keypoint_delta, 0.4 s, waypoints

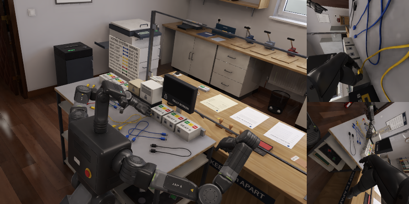R 446 868 1045, 25 94 24, -69 0 72, 72, tips 15 -12 123, 15 106 124, 6 44 74, -10 40 66, -22 39 59. L 58 1034 1640, 56 66 50, -67 0 74, 3, tips 15 -34 124, 16 -60 125, 7 -45 63, -10 -42 56, -22 -42 51. Base. Camera 1941, 4 49 87, 100 -9 0

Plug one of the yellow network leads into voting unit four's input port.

R500500500497500503504500497t500500500i500500500m500500500r500500500l500500501 L508499507504500497498500503t502486495i502515495m500500501r500500501l501501500 B500500500
